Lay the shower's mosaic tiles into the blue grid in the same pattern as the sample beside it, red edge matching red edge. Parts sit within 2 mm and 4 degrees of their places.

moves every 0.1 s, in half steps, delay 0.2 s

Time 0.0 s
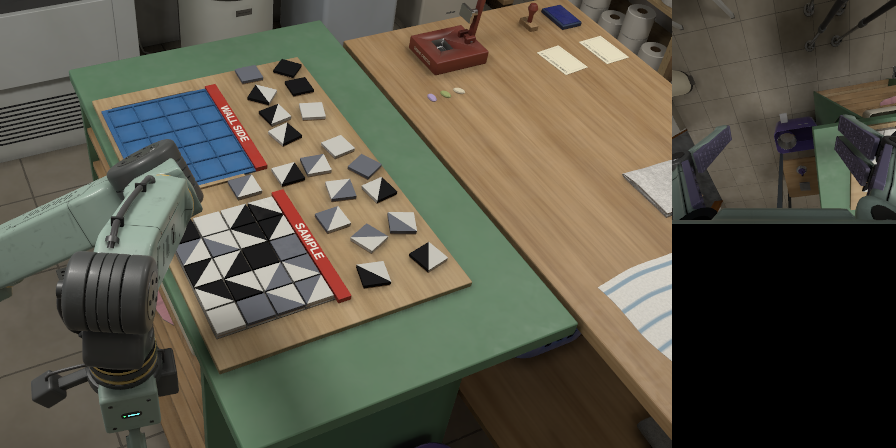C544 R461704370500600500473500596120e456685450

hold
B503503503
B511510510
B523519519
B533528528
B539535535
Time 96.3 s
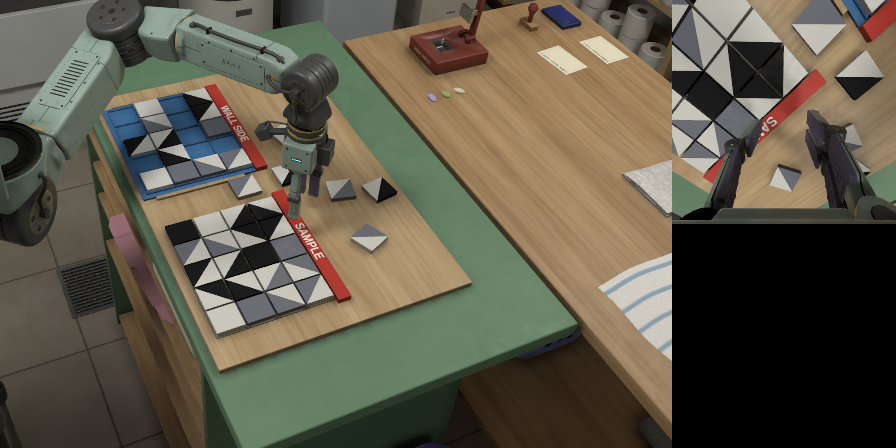C544 R509754520499600500538501593056e430702562

R595516472501532498500e582518453
R579520476500526497500e564516459
R561518482500520497500
R538514492501512498500
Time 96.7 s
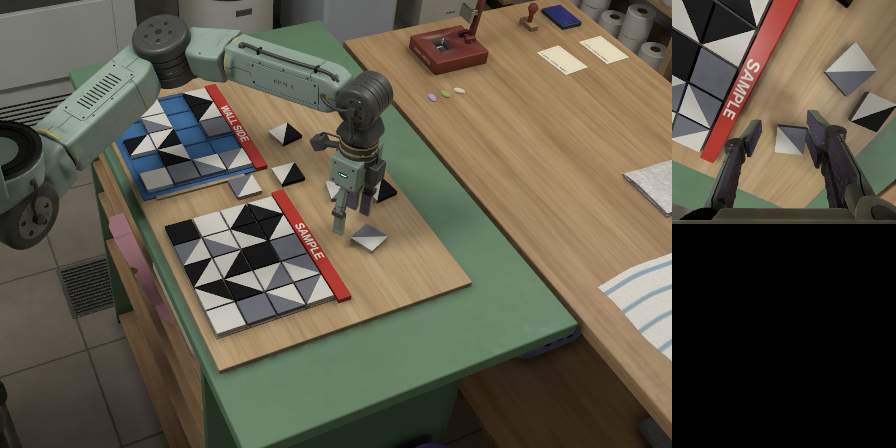C544 R529757513499600500558501582056e448706552

R521508496501508498500
R510504500
hold
hold
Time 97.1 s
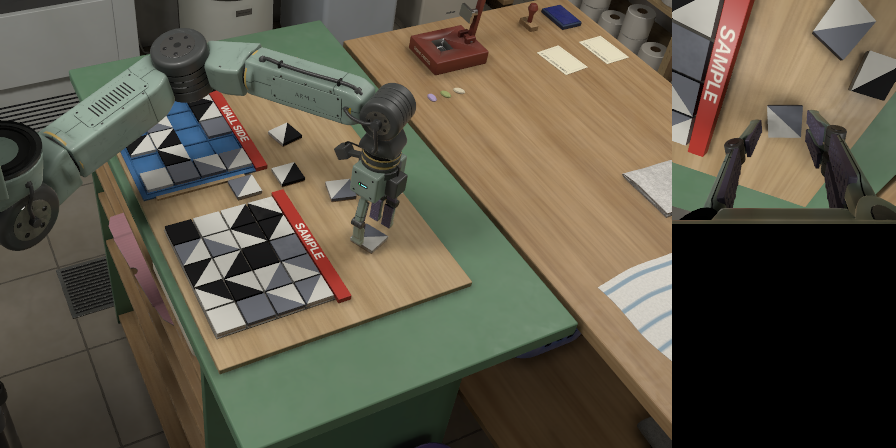C544 R535759512500600500563500577056e453707548

R500500500
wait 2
R500512500
R500520500
R499522502
R497514500
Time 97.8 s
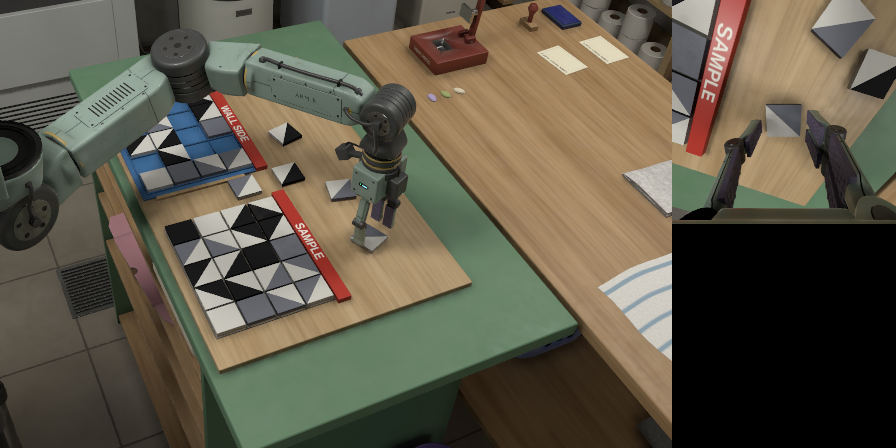C544 R535760512500600500563500578056e453708549

R498506499
hold
hold
R502500501500500500488
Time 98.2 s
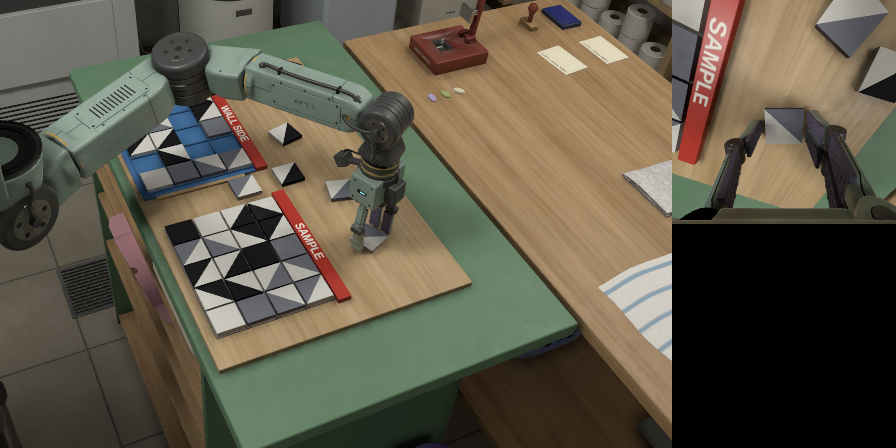C544 R534763512500600500563500578056e452709549

hold
R500500500
hold
R500500500500500500494
hold
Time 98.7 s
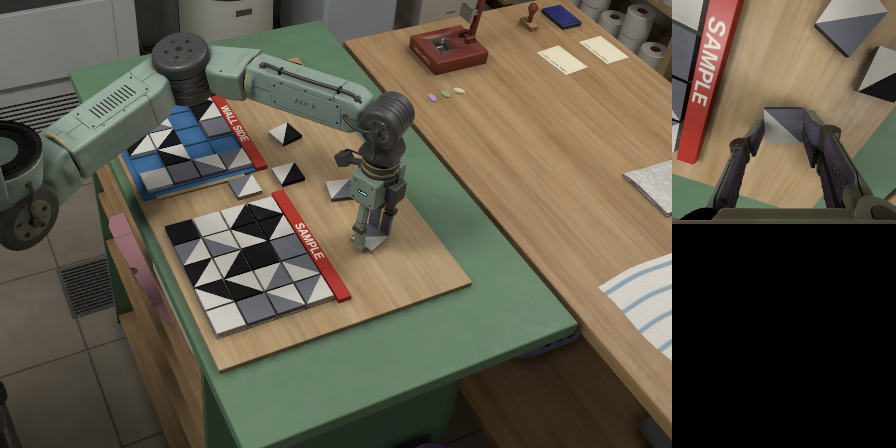C544 R535763512500600500563500578047e453709549

hold
hold
R500492500
R500480500
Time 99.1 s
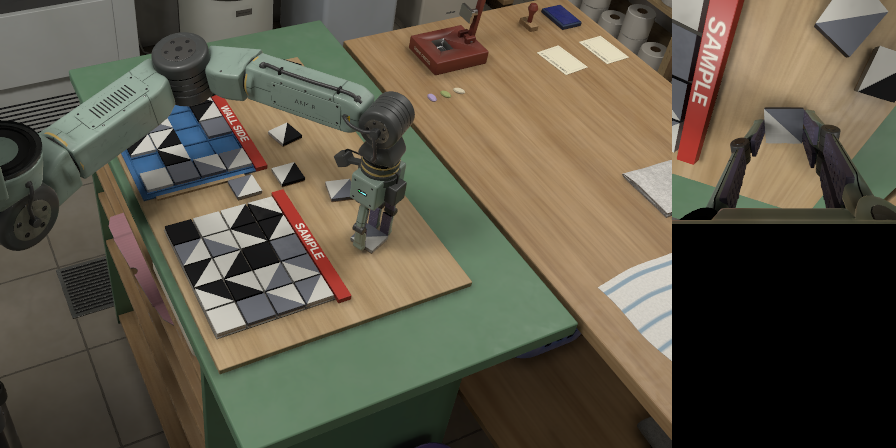C544 R535763512500600500563500578047e453709549

R493468505
R481466513500502500500
R466470529500506500500e465482523
R448478545500510500500e446486538
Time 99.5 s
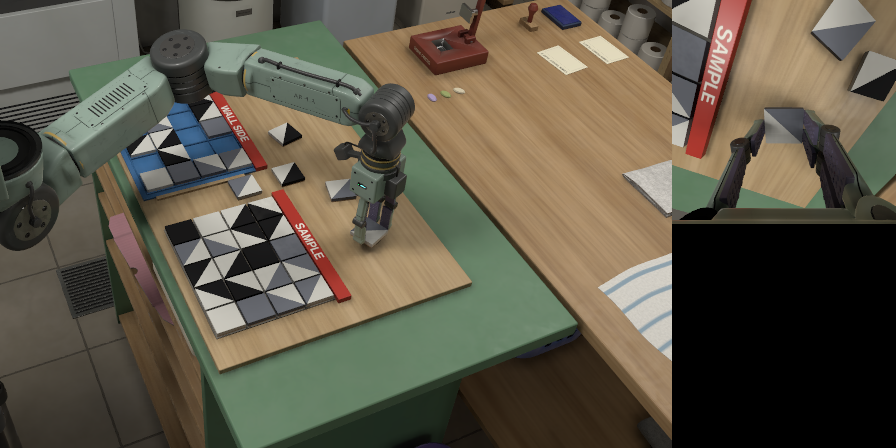C544 R533758513500600500563500577047e451707550

R434486559499512502500e431492547
R423492566499514502500e420500551
R418496572499516502500e414502549
R415498573499516502500e409504545
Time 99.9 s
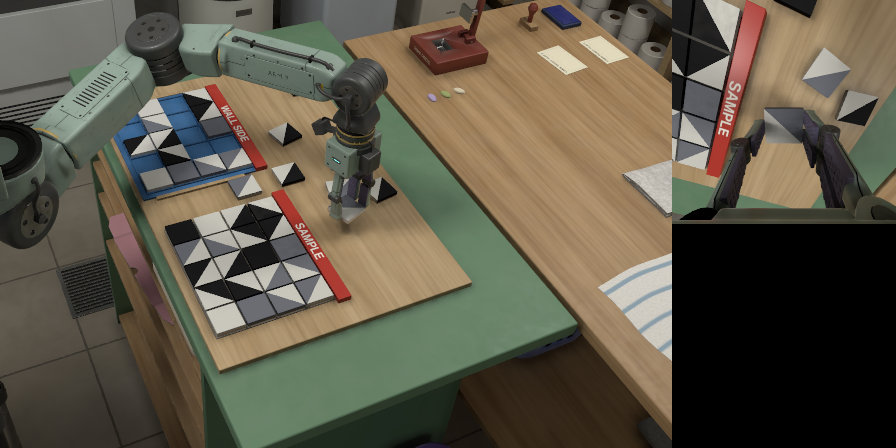C544 R520754525501600500570500572047e437705559

R415500573500516503500e406506539
R416500571502516501500e405510534
R418500572502516501500e408514528
R418500572499514502500e408510521
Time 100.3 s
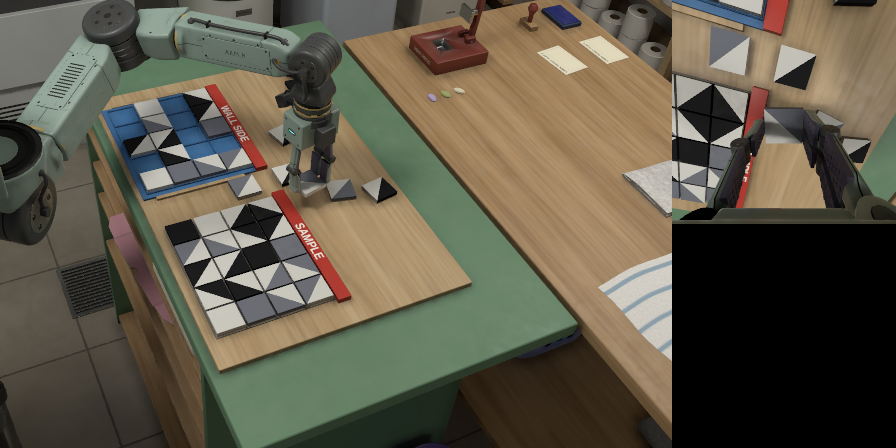C544 R502754540501600500578499563047e417707568

R418500572499514502500e408510515
R417500569500516500500e411514510
R419504571502516501500e412516506
R423508566502514501500e417498497
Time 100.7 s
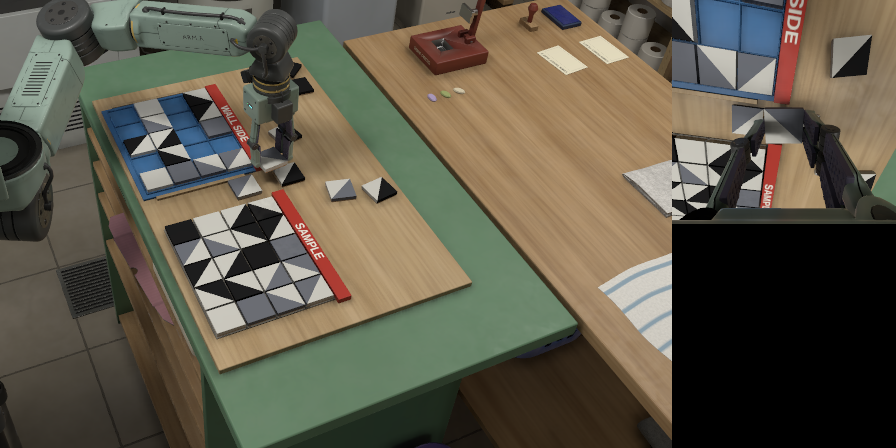C544 R484754555501600500584500554047e396710571

R431514560500512503500e422484491
R445514545499510502500e442492492
R463514532500508500500e460506496
R478512521
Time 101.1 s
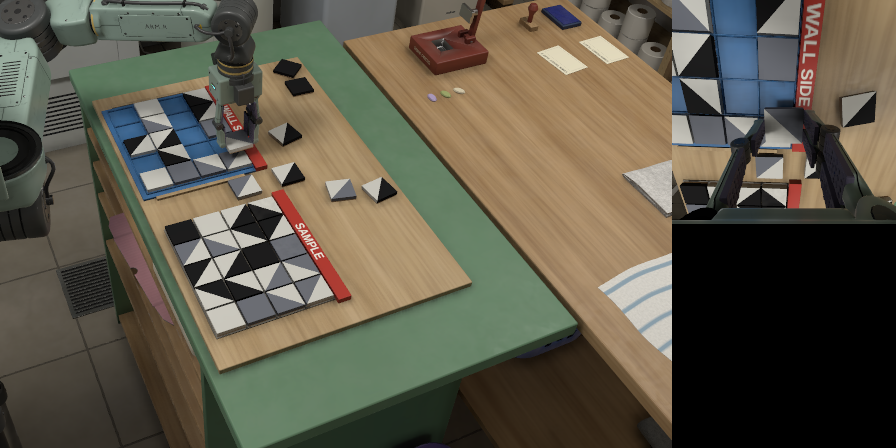C544 R470756567500600500589500546047e381709570

R490506510
hold
R500500500
R500500500
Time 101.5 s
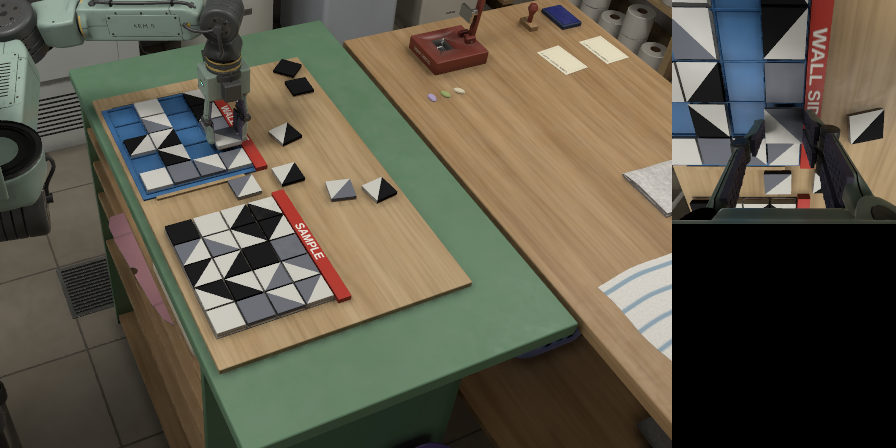C544 R467758570500600500590500544047e377710570

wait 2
R500508500
R500516500500502500500
R500518500
R500512500
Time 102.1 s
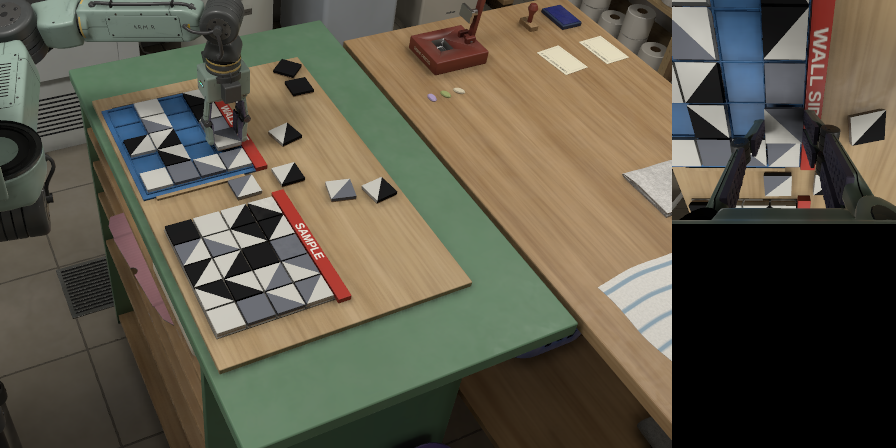C544 R467760570500600500590500544047e377711570

R500506500
R500504500500500500510
R500502500500500500509
hold
